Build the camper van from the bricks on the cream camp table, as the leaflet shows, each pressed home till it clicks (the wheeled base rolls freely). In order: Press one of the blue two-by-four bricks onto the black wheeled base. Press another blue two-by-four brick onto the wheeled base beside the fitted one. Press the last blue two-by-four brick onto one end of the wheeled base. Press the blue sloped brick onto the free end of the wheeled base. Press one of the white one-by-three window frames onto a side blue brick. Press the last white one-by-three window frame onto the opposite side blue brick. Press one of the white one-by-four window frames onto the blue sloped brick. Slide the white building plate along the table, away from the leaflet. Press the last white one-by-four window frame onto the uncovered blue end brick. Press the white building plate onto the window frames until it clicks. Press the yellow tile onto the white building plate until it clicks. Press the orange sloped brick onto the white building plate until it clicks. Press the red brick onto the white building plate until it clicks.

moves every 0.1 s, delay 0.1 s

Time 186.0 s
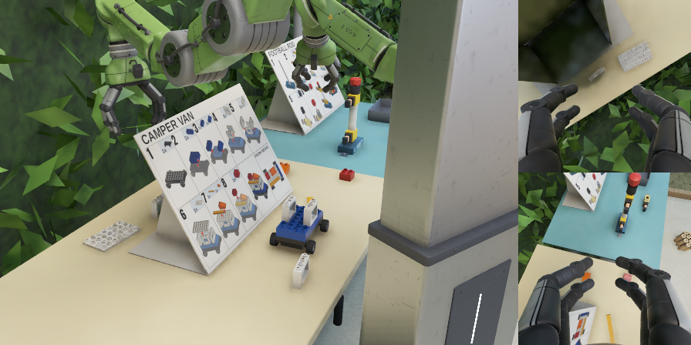C524 R538591601510582556598500482032t518476647i518524647m482524647r482476646e585563515 L434604552513598487414504450078t518547646i518453646m482454646r482546646e473553499

L514531498496482497500
L515531495496482497500
L516530494496482497500
L517530493496482497500
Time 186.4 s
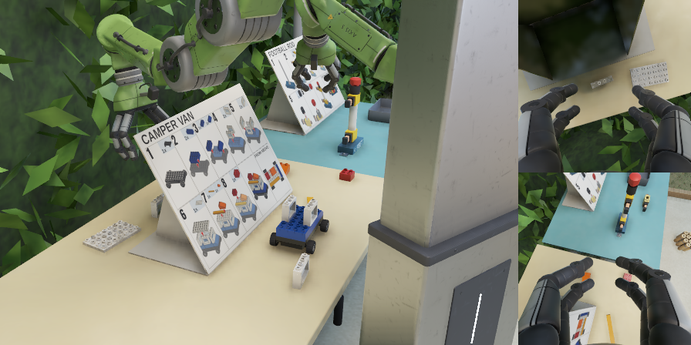C524 R538591601510582556598500482032t518476647i518524647m482524647r482476646e585563515 L439618551522596484431503428078t518547646i518453646m482454646r482546646e473555500

L516529493496482498500
L514526492497484499500
L512522492498486499500
L508516495499490499500
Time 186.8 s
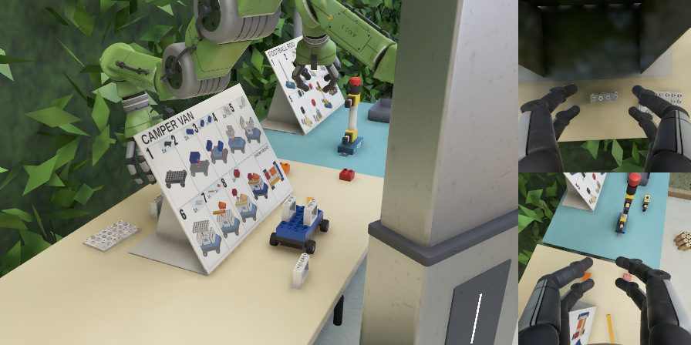C524 R538591601510582556598500482032t518476647i518524647m482524647r482476646e585563515 L446631548530594484452500412078t518547646i518453646m482454646r482546646e474558498

L504511498500495499500
L501505499
L501502499
Le500496500
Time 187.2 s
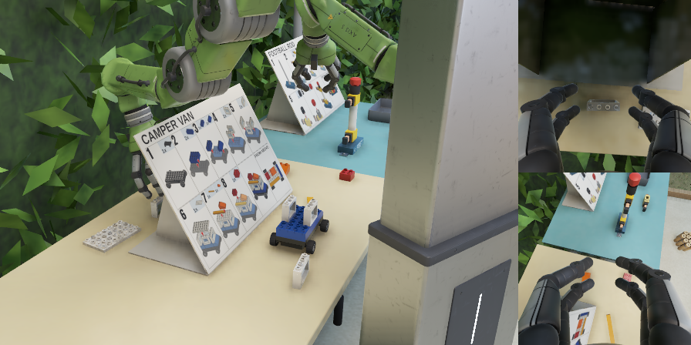C524 R538591601510582556598500482032t518476647i518524647m482524647r482476646e585563515 L448636547533593486461500408078t518547646i518453646m482454646r482546646e474559497

hold
Le500495500
hold
hold
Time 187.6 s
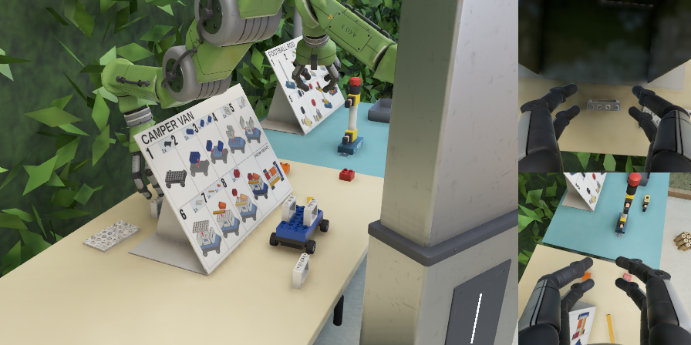C524 R538591601510582556598500482032t518476647i518524647m482524647r482476646e585563515 L448636548532594486461500408078t518547646i518453646m482454646r482546646e474559497

L501503500
L501509500
L501513500
L501514500
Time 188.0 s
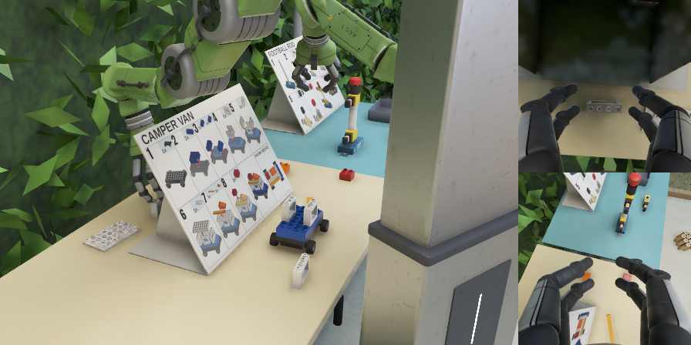C524 R538591601510582556598500482032t518476647i518524647m482524647r482476646e585563515 L448639548533594486461500408078t518547646i518453646m482454646r482546646e474558498

L501512499
L501508499
L501503499
hold
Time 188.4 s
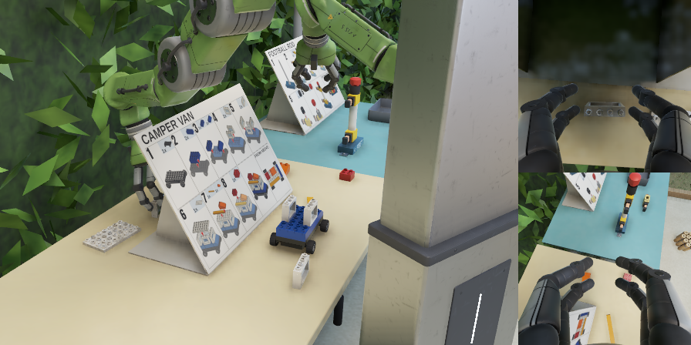C524 R538591601510582556598500482032t518476647i518524647m482524647r482476646e585563515 L448644548533593486461500408078t518547646i518453646m482454646r482546646e472555501

hold
Lt500497500i500503500m500504500r500497500
Lt500491500i500509500m500509500r500491500
Lt500488500i500512500m500512500r500488500
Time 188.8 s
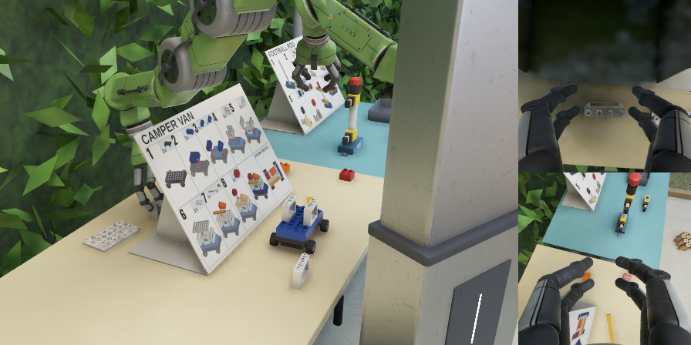C524 R538591601510582556598500482032t518476647i518524647m482524647r482476646e585563515 L448644548532594486461500408075t518545646i518455646m482455646r482545646e472556500

Lt500497500i500505500m500505500r500495500
Lt500489499i500517498m500518498r500482498
Lt500481495i500529492m500531492r500469492
Lt500477494i500532490m500536489r500464489
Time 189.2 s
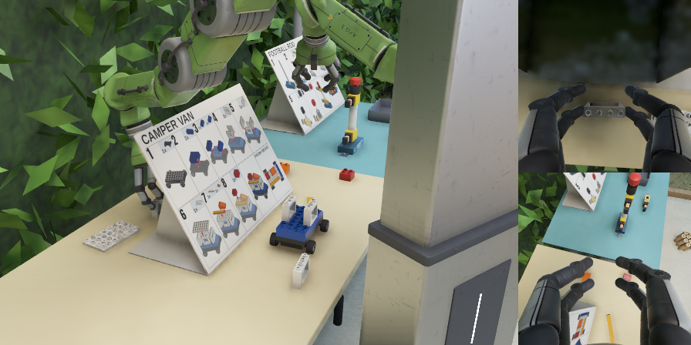C524 R538591601510582556598500482032t518476647i518524647m482524647r482476646e585563515 L448644548532594486461500408046t518533646i518470645m482463646r482537646e472556500

Lt500506501i500490502m500503500r500497500
Lt500514504r500496500
Li500478506m500504500
Lm500506500r500494500
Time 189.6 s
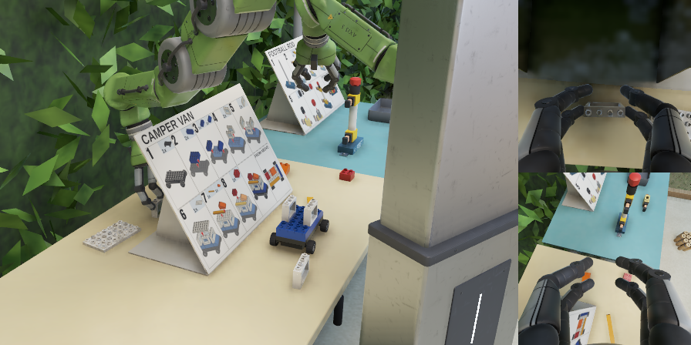C524 R538591601510582556598500482032t518476647i518524647m482524647r482476646e585563515 L448644548532594486461500408044t518532646i518471645m482462647r482538647e472556500

Lm500507500r500493500
Lr500492500
L501500499m500508500r500491500
Lm500509499
Lr500490499
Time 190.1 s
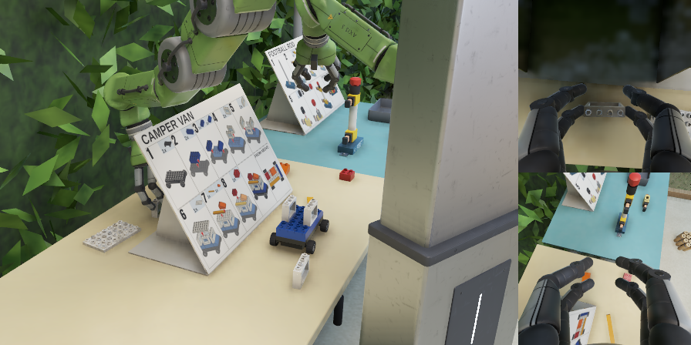C524 R538591601510582556598500482032t518476647i518524647m482524647r482476646e585563515 L448644548532594487461500408052t518534646i518466646m482462647r482538647e472555501

Lm500510499r500489499
L501499499500501500500r500488499
L501494499m500511499r500488498
L501489499m500512499r500487498
L500484499500503500500r500487498
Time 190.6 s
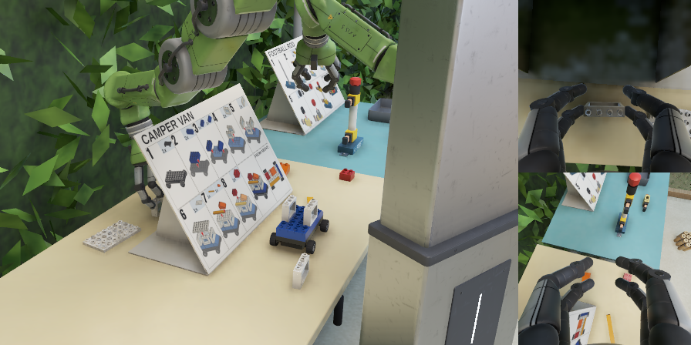C524 R538591601510582556598500482032t518476647i518524647m482524647r482476646e585563515 L448643548532594486461500408052t518534646i518466646m482462647r482537647e473556500

L500481500500507500500m500514498r500486498
L500480501500512500500
L499479502501516500500m500515497r500485497
L498479504501518500500m500516497
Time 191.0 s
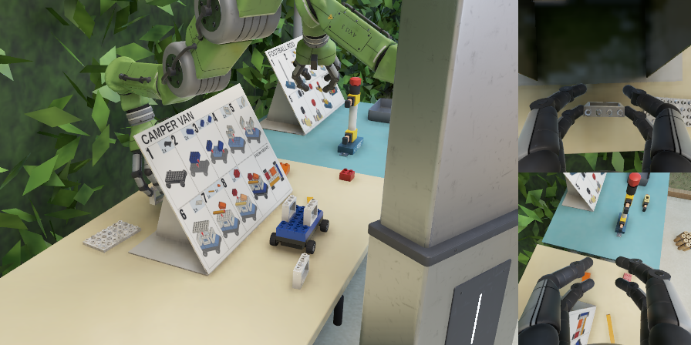C524 R538591601510582556598500482032t518476647i518524647m482524647r482476646e585563515 L447635548530594483448500414052t518534646i518466646m482462647r482537647e474557499

L498479504501519501500r500484497
L498479504501519501500m500517497
L498479503501519501500r500483497
L498479504501519501500m500518496
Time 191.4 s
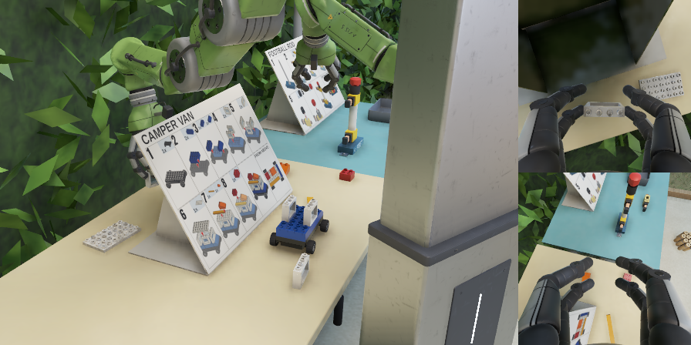C524 R538591601510582556598500482032t518476647i518524647m482524647r482476646e585563515 L446626550523595477426501432052t518534646i518466646m482463647r482537647e476556501

L498479504501518501500r500482496
L498479503501518501500m500519496
L498479503501519501500r500481496
L499478504501519501500m500520496r500480496
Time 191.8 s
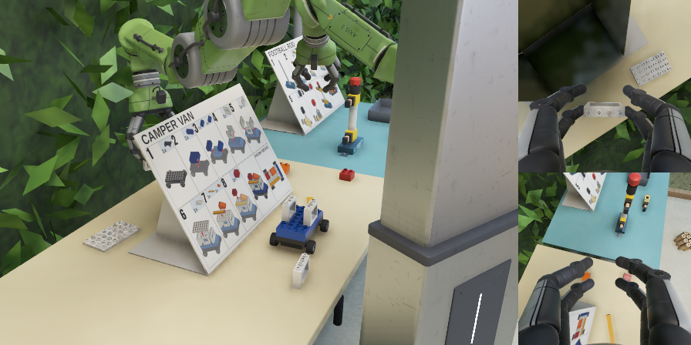C524 R538591601510582556598500482032t518476647i518524647m482524647r482476646e585563515 L444617552514596474410501456052t518534646i518466646m482463647r482537647e477554503

L499478504501518502500
L499478503501519502500m500521495
L499478502501519502500r500479495
L500478503502518502500m500522495r500478495
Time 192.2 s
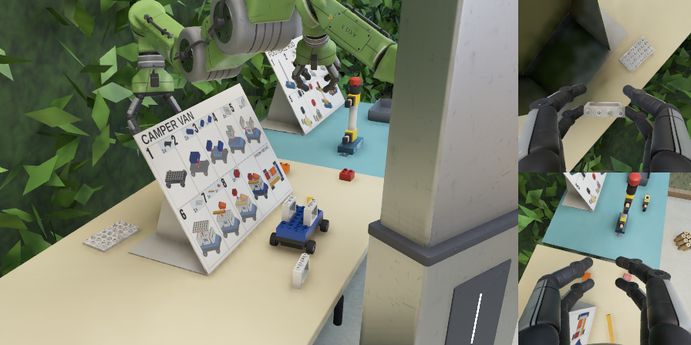C524 R538591601510582556598500482032t518476647i518524647m482524647r482476646e585563515 L443608554503596474401499483052t518534646i518466646m482463647r482537647e480552504

L501479503502518502500m500522495
L500478502501519503500m500523495r500477495
L500478502501518503500
L501478502501518503500m500524495r500476494
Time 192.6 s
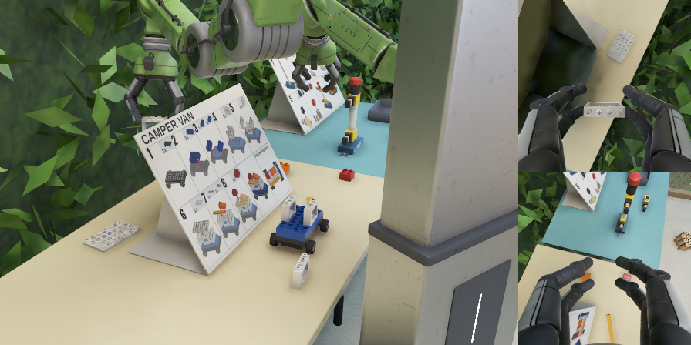C524 R538591601510582556598500482032t518476647i518524647m482524647r482476646e585563515 L443599556492597477401495511052t518534646i518466646m482463647r482537647e483550502

L502478502501518503500
L503477501501518503500m500525494r500475494
L504477501500519503500
L505478500500519503500m500526494r500474494
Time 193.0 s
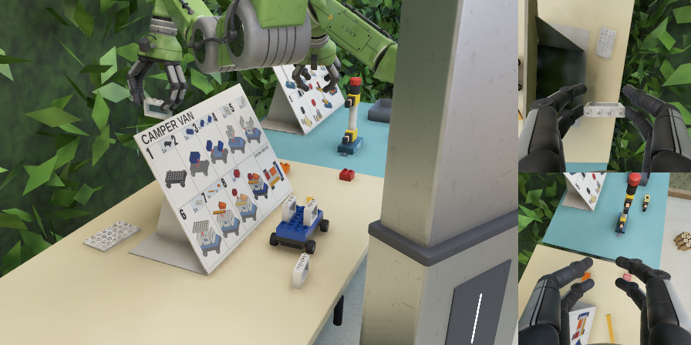C524 R538591601510582556598500482032t518476647i518524647m482524647r482476646e585563515 L443589557482597483408490538052t518534646i518466646m482463647r482537647e487547500

L505478500501518504500
L507478499501518504500m500527494r500473493
L509479498500518503500
L510479497500518503500m500528493r500472493
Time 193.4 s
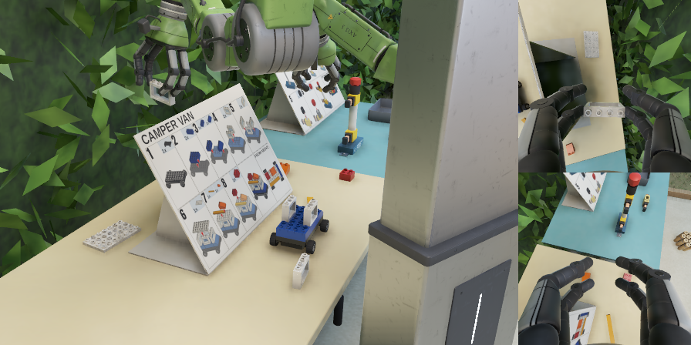C524 R538591601510582556598500482032t518476647i518524647m482524647r482476646e585563515 L446580557473596490423484562052t518534646i518466646m482463647r482537647e491545497

L513481497500518504500
L516483495500518504500m500529493
L518485493499518504500r500471493
L519488492499518504500m500530493r500471492
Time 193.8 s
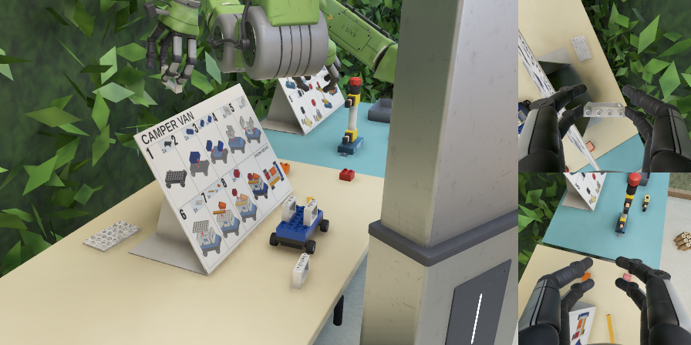C524 R538591601510582556598500482032t518476647i518524647m482524647r482476646e585563515 L451572556466594499444480580052t518534646i518466646m482463647r482537647e496545491

L521491492499518504500r500470492
L522495491499518503500m500530492
L522498490499518503500m500531492r500469492e512505478
L522500490499518504500e511506477
